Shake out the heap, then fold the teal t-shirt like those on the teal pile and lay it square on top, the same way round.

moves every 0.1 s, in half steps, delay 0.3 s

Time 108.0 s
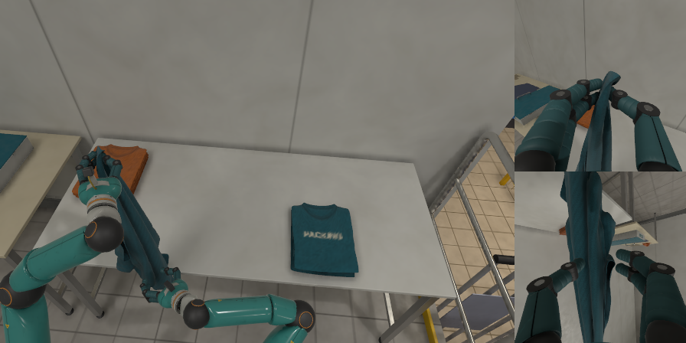C548 R425750363436543564430500429042t500470646i512529647m488529646e533747335 L402652394463503593593500537000t500513645i512496646m488497648e366696331

R455480507502512501500t500495501i500502501m500502501
R458482507503512500500
R466484505501510498500t500492502
R475486504500506500500
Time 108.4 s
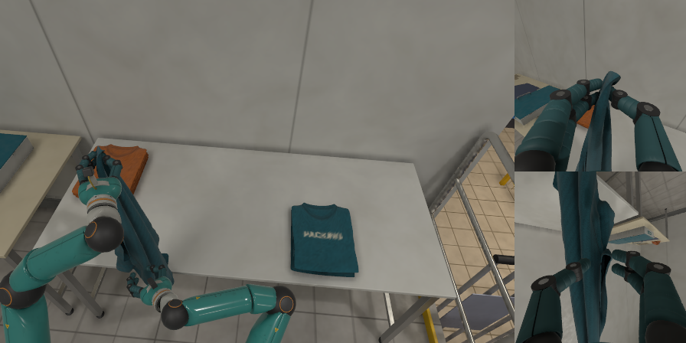C548 R416745365441542569424500435026t500480644i512522645m488522645e519741342 L402652394463503593593500537000t500513645i512496646m488497648e366696331

R486494502
hold
hold
hold
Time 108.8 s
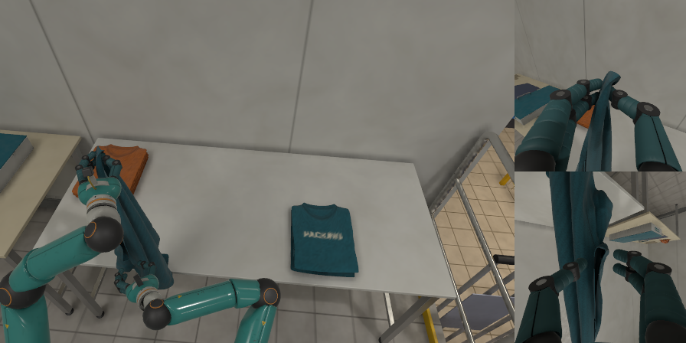C548 R410743366445542572421500439037t500472645i512527647m488527646e511738344 L402652394463503593593500537000t500513645i512496646m488497648e366696331

hold
R495502506
R491502516
R485504524
R483506527500502500500
R482506529
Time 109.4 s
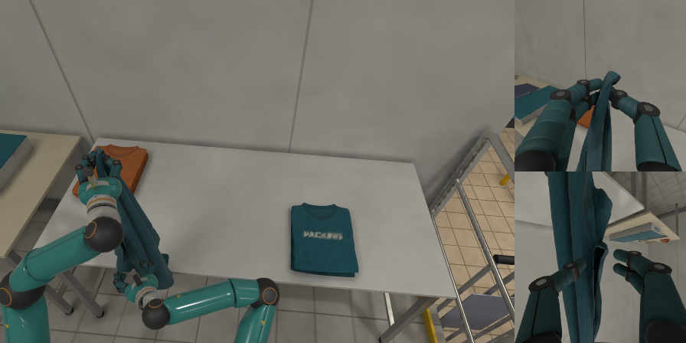C548 R409743367445542572421500439038t500472645i512527647m488527646e510738345 L402652394463503593593500537000t500513645i512496646m488497648e366696331

R480506530
R480506530
R482506529
R482504529e489504505
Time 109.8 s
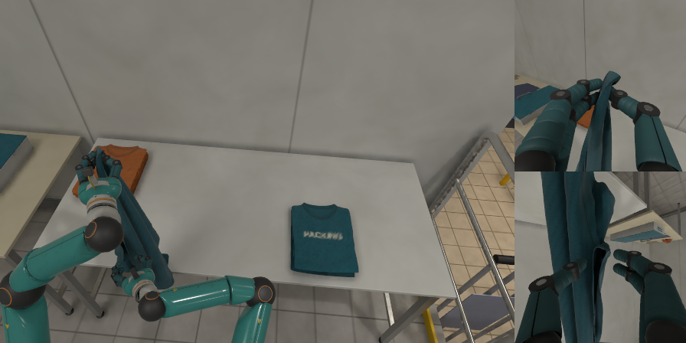C548 R406744373446543572420500440038t500472645i512527647m488527646e507740346 L402652394463503593593500537000t500513645i512496646m488497648e366696331

R482504529e490500503
R484504523
R488504516
R493500510
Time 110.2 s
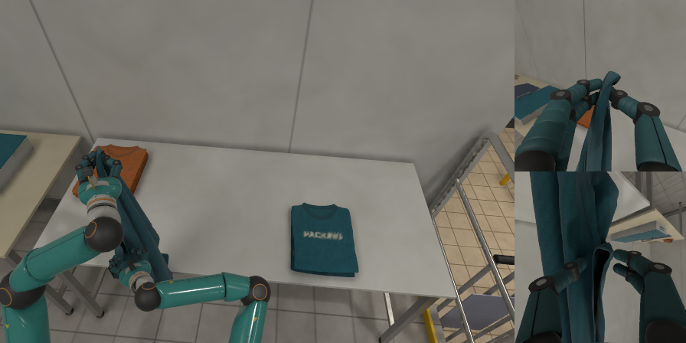C548 R401745380446543572420500440038t500472645i512527647m488527646e504741347 L402652394463503593593500537000t500513645i512496646m488497648e366696331

R498500503
hold
hold
hold
